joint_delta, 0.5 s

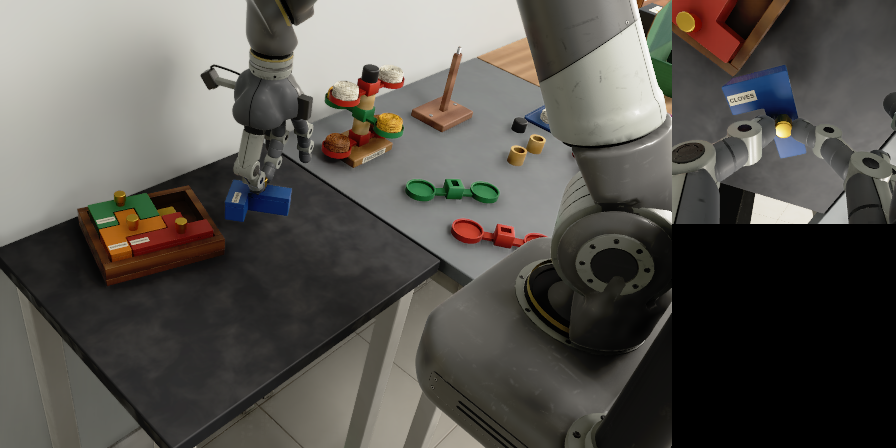R joints -22 26 -21 112 -1 51 48, 554 39 126, 0 -1 -100, 40 -92 1, 11, tips 0 -19 175, 30 94 176, 0 15 177, -30 95 176. Torso joints 742. Camera -71 608 706, 50 -61 -61, -70 -70 13

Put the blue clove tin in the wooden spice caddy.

R410602422358558585858489t500521491i500500500m500468484r500500500
